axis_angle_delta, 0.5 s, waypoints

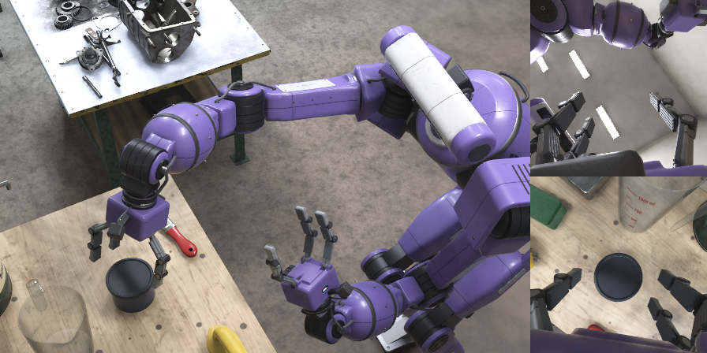R 832 -68 90, 30 15 -94, 46 -89 0, 122. L 530 29 133, 12 -42 90, 93 36 4, 111. Camera 992 798 1335, -30 -58 -76, -88 47 0

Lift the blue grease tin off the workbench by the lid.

right position: 0.4 0.4 -2.6; rotation: 0.52 -0.85 0.11 0.1; gripper: 11.1
left position: 0.0 0.0 0.0
